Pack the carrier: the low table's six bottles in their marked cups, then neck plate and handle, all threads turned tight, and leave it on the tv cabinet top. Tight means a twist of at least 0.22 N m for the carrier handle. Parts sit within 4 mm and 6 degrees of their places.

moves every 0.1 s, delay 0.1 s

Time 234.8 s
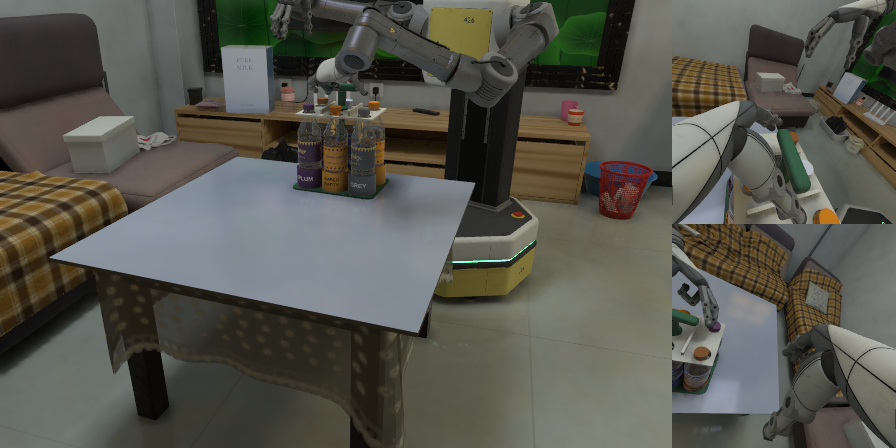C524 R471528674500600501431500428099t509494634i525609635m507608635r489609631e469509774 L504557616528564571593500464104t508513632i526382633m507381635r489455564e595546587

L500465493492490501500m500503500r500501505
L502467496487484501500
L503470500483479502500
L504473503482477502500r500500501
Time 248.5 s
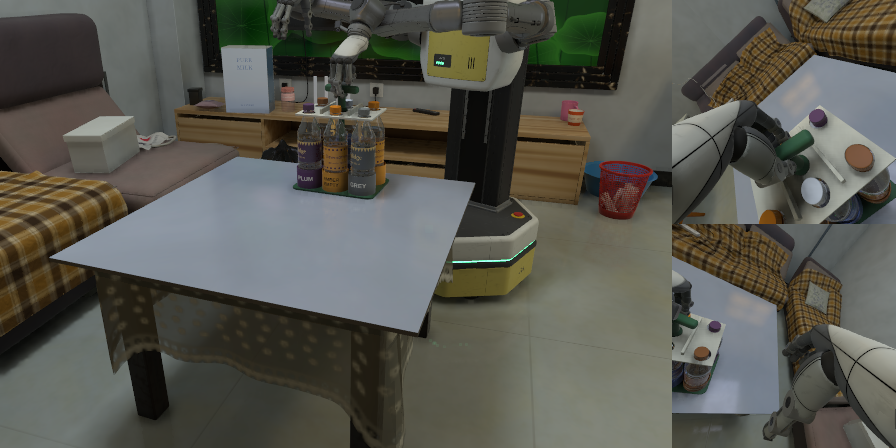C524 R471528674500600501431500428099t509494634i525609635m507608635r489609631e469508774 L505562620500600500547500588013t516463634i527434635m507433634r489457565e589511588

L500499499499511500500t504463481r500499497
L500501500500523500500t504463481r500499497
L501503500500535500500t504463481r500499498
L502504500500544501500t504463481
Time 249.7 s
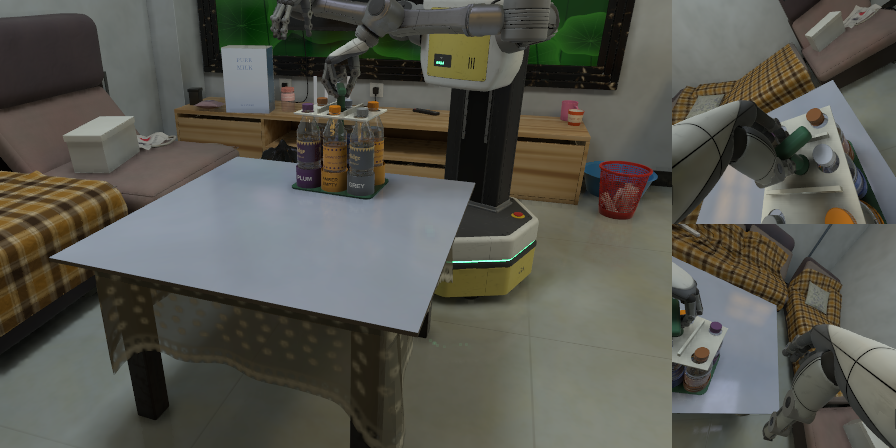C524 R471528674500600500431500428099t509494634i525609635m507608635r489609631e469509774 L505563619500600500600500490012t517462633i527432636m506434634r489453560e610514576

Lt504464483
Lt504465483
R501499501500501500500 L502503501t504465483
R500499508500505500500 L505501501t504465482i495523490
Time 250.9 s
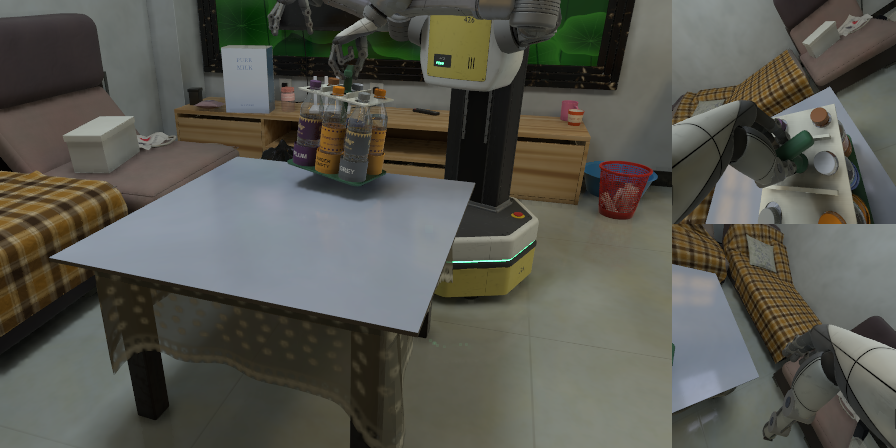C524 R466527700500600499402500479099t509494634i525609635m507608635r489609631e483495794 L508547619500600500599500488013t516463634i526435635m506434634r489453560e613504576

R494498533501521500500 L481480492t504462481i496520492
R497498525501516501500 L486486494t504462481
R499498517501511501500 L491487496t504462481
R501498509500506500500 L497491499t504461481e496495503
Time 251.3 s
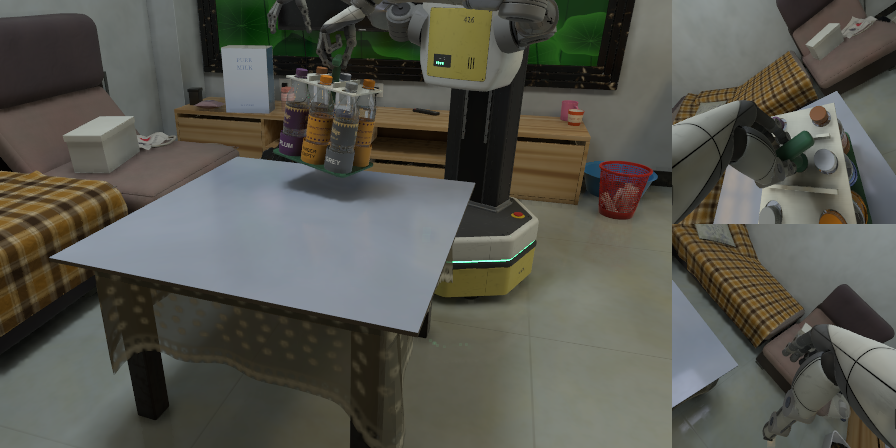C524 R464527710500600500400500501099t509494634i525609635m507608635r489609631e489489799 L501543616500600500599500488013t516464634i527435635m506434634r489453560e609502578

R501499504 L500493500t504462481e498496502
Lt504462481e499498501
Lt504462481
Lt504462481
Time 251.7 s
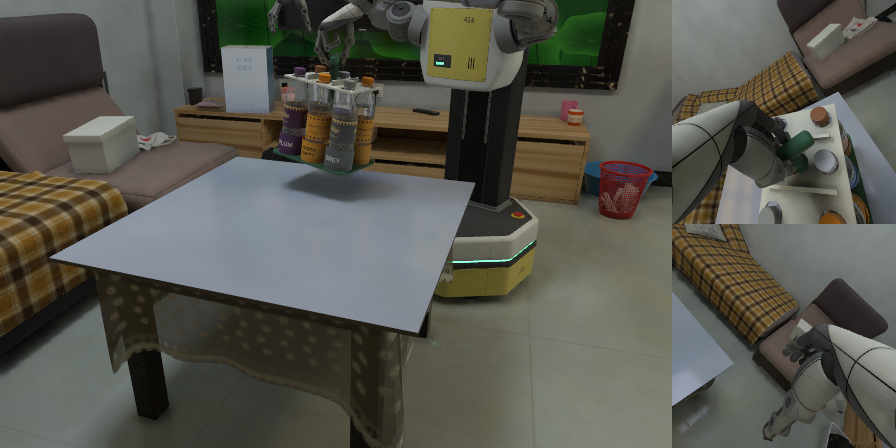C524 R464527712500600500400500505099t509494634i525609635m507608635r489609631e491488800 L500542616500600500599500488013t516463634i527435635m506434634r489453560e608501579

Lt504462481
Lt504462481
Lt504462481
Lt504462481
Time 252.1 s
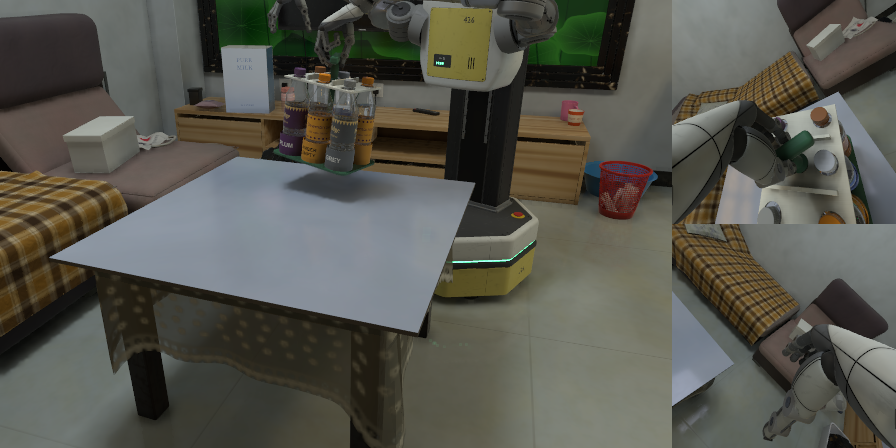C524 R464527712500600500400500505099t509494634i525609635m507608635r489609631e491488800 L501542616500600500599500488013t516463634i527435635m506434634r489453560e608501579

Lt504462481 B500499499
Lt504462481 B500498495
Lt504462481 B499496490
Lt504462481i495520491 B499494485
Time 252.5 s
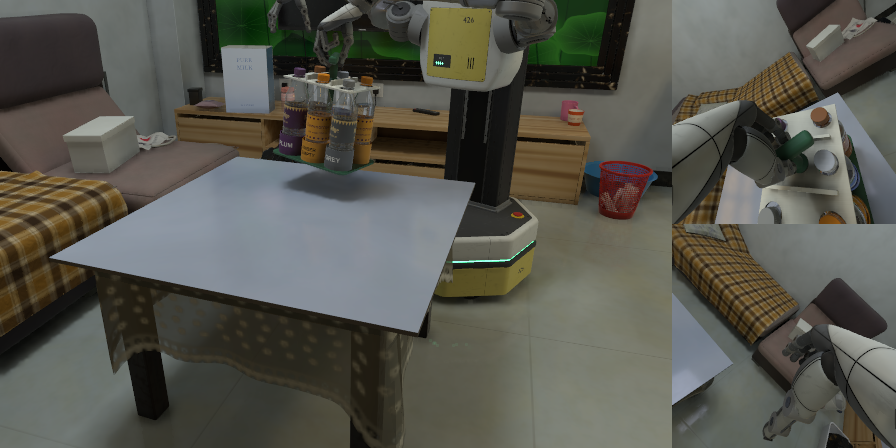C524 R463527713500600500400500505099t509494634i525609635m507608635r489609631e491488801 L499542617500600500599500487013t516463634i527435635m506434634r489453560e607501579

Lt504462481m500514494 B499492481
Lt504462481 B499490477
Lt504462481i497521491 B498488472
Lt504462481 B498486467
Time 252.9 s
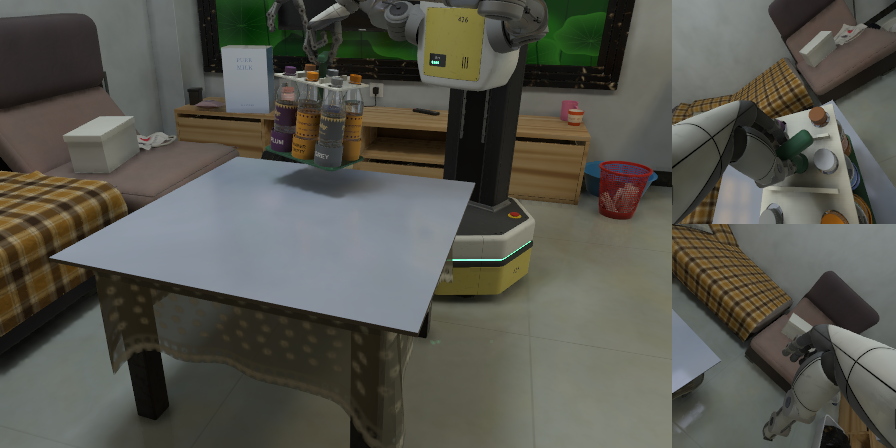C524 R460527727500600500401500512099t509494634i525609635m507608635r489609631e494488814 L490542629500600500598500481013t516463634i525434635m506434634r489453560e594501584

Lt504462481 B498485463
Lt503462481 B497483459
Lt503462481 B497481454
Lt503462481 B497479449
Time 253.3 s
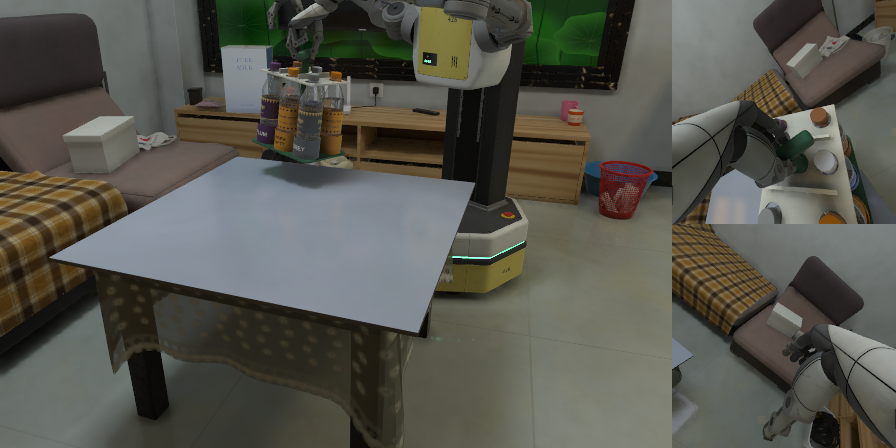C524 R458527751500600500403500524099t509494634i525609635m507608635r489609631e502488833 L476542650500600500595500469013t516463634i526434635m506434634r489453560e574501593

L501495501500500499500t503462481 B496478446
Lt503462481 B496476443
Lt503462481 B496474439
L502495500t503462481 B495473435
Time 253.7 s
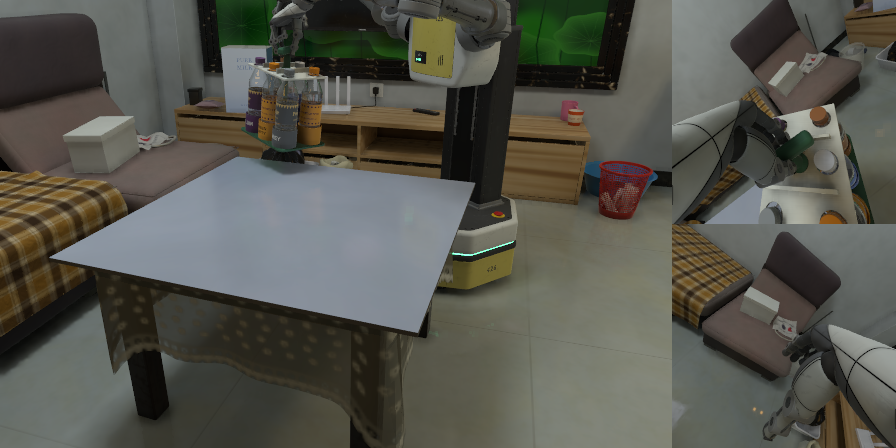C524 R459527785500600500408500539099t509494634i525609635m507608635r489609631e516488858 L460542682500600500589500454013t516463634i526434635m506434634r489453560e547501610

Lt503462481 B495472432
Lt503462481 B495471429
Lt503462481 B494469426
Lt503462481 B494468424
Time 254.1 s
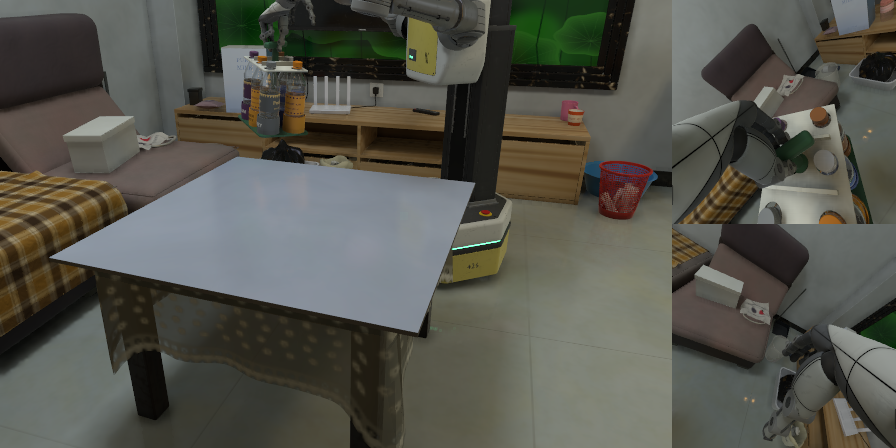C524 R466527820500600500416500555099t509494634i525609635m507608635r489609631e532488879 L449542719500600500580500439013t516463634i526434635m506434634r489453560e526501629

Lt503462481 B494467420
Lt503462481 B494467419
Lt503462481 B493465416
Lt503462481 B493464415
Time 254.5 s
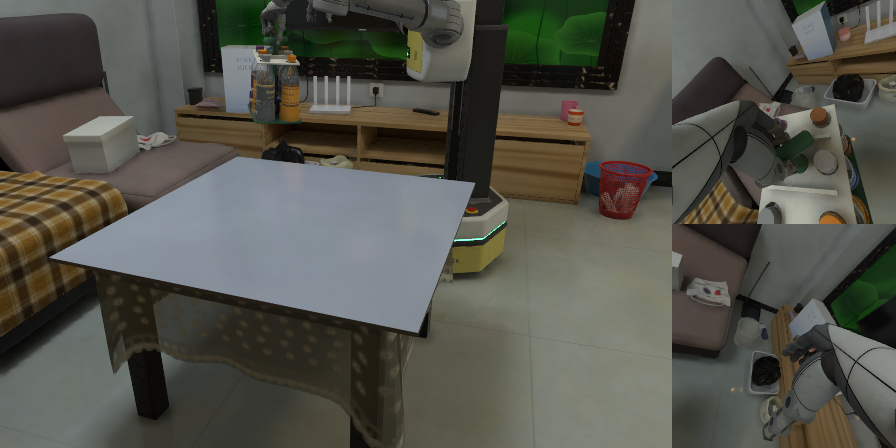C524 R488527868500600500433500574099t509494634i525609635m507608635r489609631e571488911 L445542775500600500561500421013t516463634i526434635m506434634r489453560e494501673

Lt503462481 B492464412
Lt503462481 B492463410
Lt503462481 B492463409
Lt503462481 B493462409
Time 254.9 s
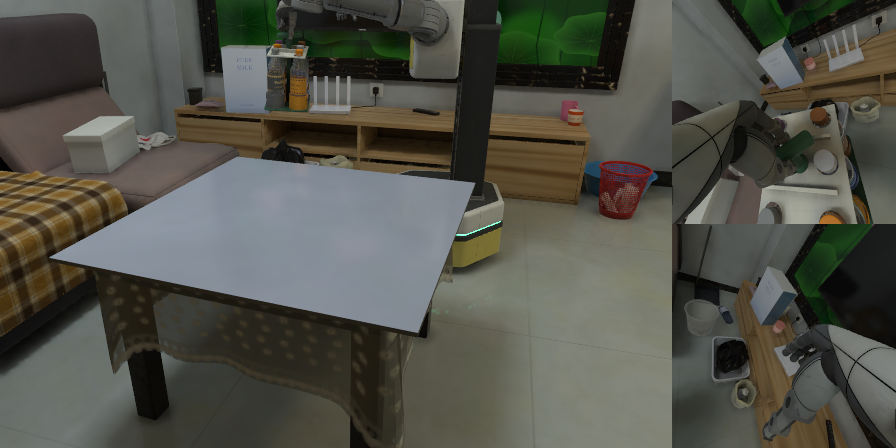C524 R517527904500600500451500587099t509494634i525609635m507608635r489609631e601488926 L454542823500600500542500409013t516463634i526434635m506434634r489453560e481501706

Lt503462481 B493462409
Lt503462481 B492462409
Lt503462481 B492462408
Lt503462481 B492462408
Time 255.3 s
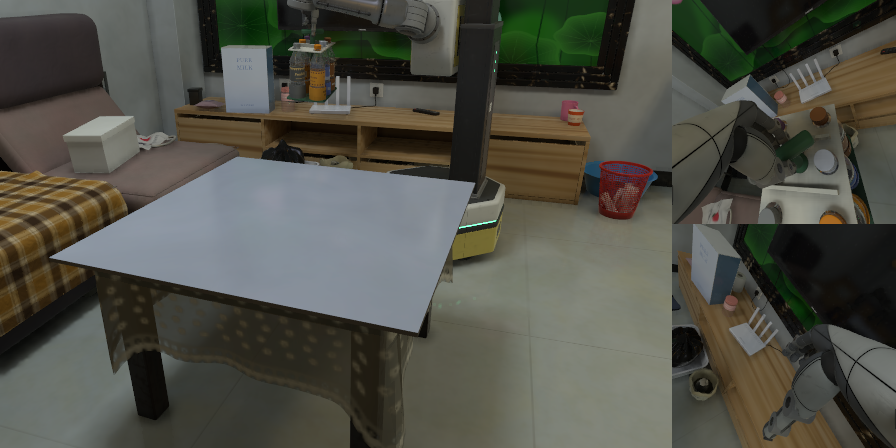C524 R565527941500600500479500598099t509494634i525609635m507608635r489609631e658488937 L482542881500600500514500401013t516463634i526434635m506434634r489453560e473501768

Lt503462481 B492462408
Lt503462481 B492463409
Lt503462481 B493463410
Lt503462481 B493463410
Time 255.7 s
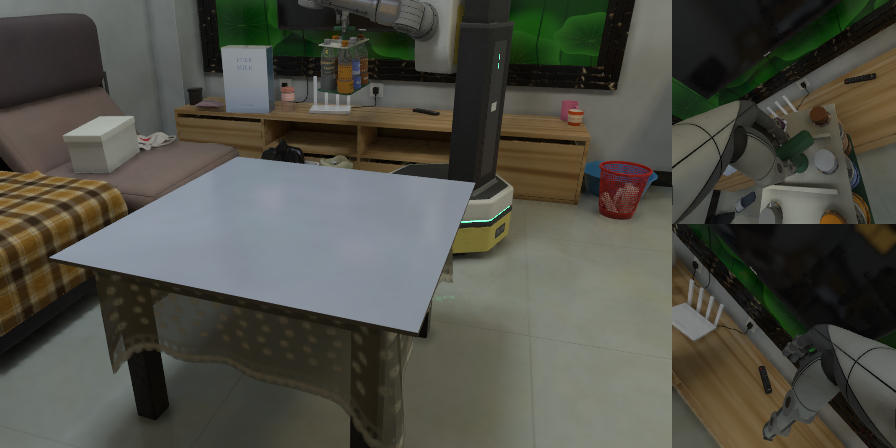C524 R609527959500600500502500600099t509494634i525609635m507608635r489609631e693488935 L514542919500600500491500400013t516463634i526434635m506434634r489453560e478501805

Lt503462481 B493463412
Lt502462481 B493464413
Lt502462481 B493465415
Lt502462481 B493466417
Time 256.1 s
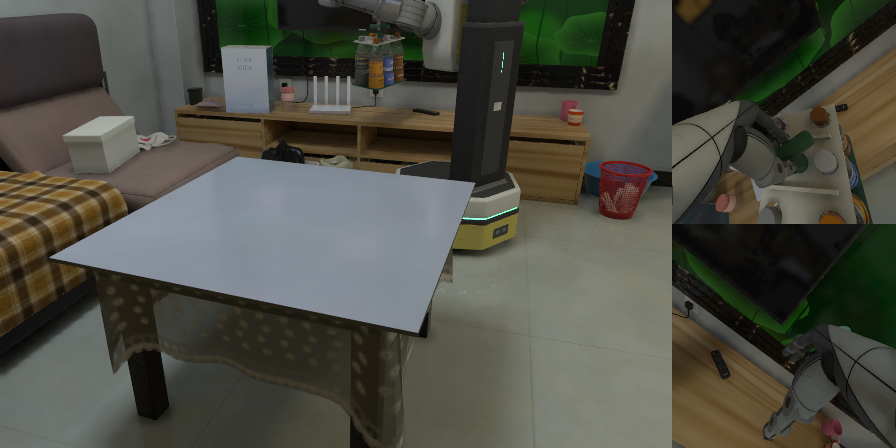C524 R661527966500600500527500596099t509494634i525609635m507608635r489609631e736488921 L559542952500600500466500406013t516463634i526434635m506434634r489453560e495501851

Lt502462481 B493467420
Lt502462481 B494468421
Lt502462481 B494469424
Lt502462481 B494469427
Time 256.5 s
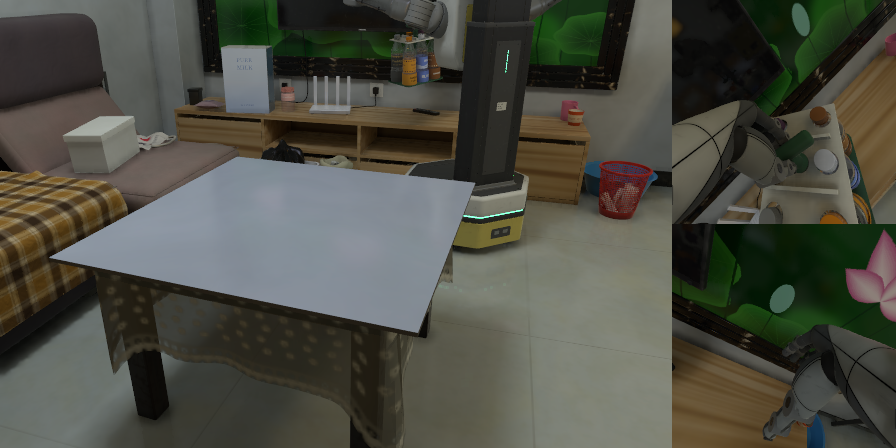C524 R708527961500600500549500587099t509494634i525609635m507608635r489609631e771488900 L605542970500600500445500416013t516463634i526434635m506434634r489453560e521501887

Lt502462481 B495471430
Lt502462481 B495472433
Lt502462481 B495474436
Lt502462481 B496475441
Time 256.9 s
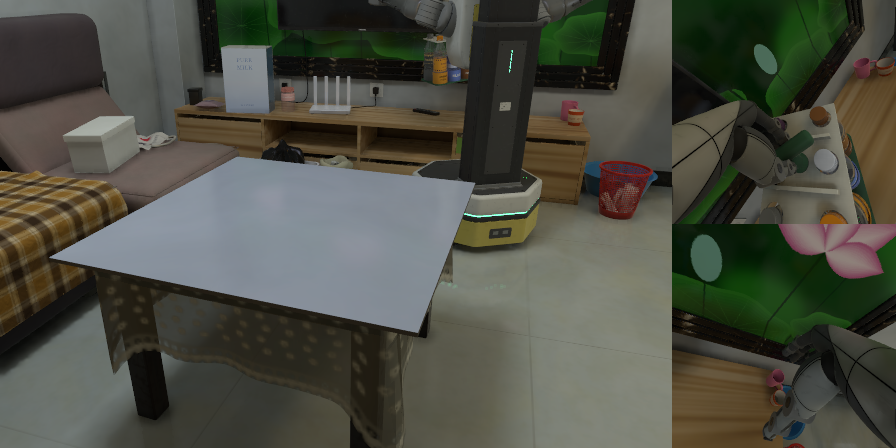C524 R746527948500600500565500576099t509494634i525609635m507608635r489609631e797488875 L648542978500600500430500429013t516463634i526434635m506434635r489453560e550501913

Lt502462481 B496477443
Lt502462481 B496478447
Lt502462481 B497480451
Lt502462481 B498481456
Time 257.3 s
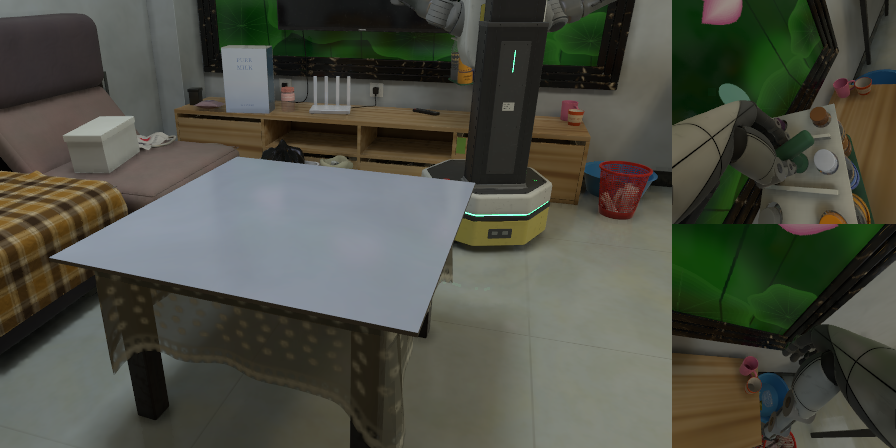C524 R775527932500600500576500565099t509494634i525609635m507608635r489609631e814488851 L683542977500600500419500441013t516463634i526434635m506434635r489453560e576501930

Lt502462481 B498483460
Lt502462481 B497485465
Lt502462481 B498487469
Lt502462481 B498489474
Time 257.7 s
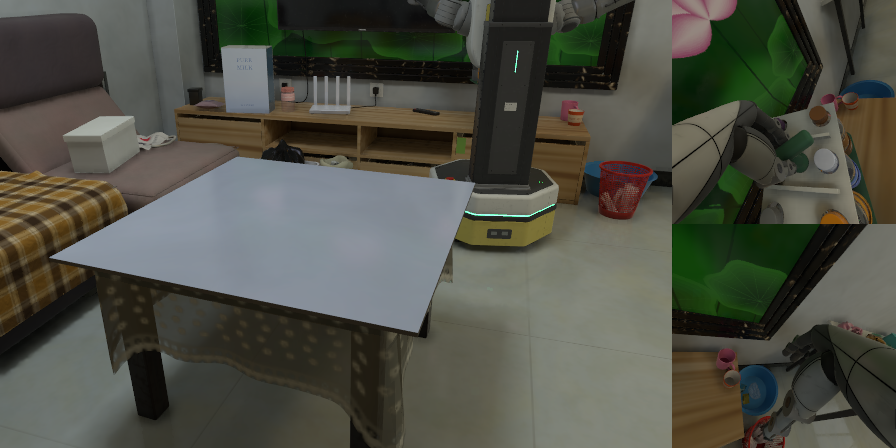C524 R794527918500600500583500556099t509494634i525609635m507608635r489609631e824488833 L707542974500600500413500450013t516463634i526434635m506434635r489453560e597501939

Lt502462480 B499491477
Lt502462481 B499493482
Lt502462481 B499495487
Lt502462481 B499497492
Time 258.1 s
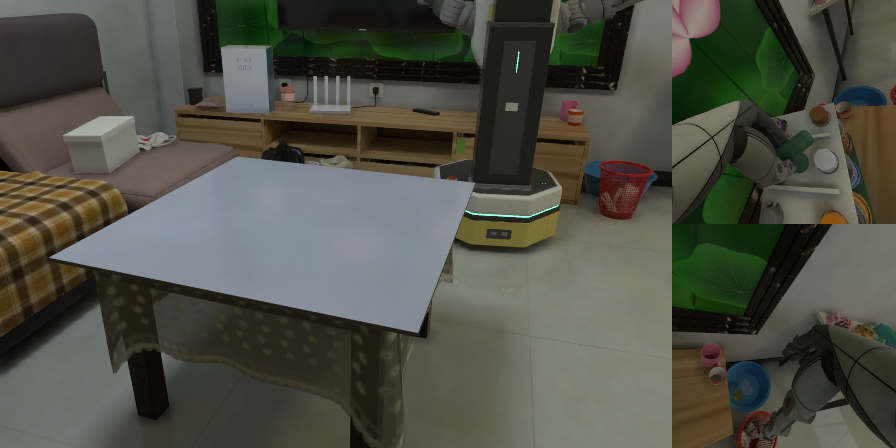C524 R804527910500600500586500550099t509494634i525609635m507608635r489609631e829488821 L721542970500600500410500456013t516463634i526434635m506434635r489453560e610501943

Lt502462481
Lt502462481
Lt502462481
Lt502462481
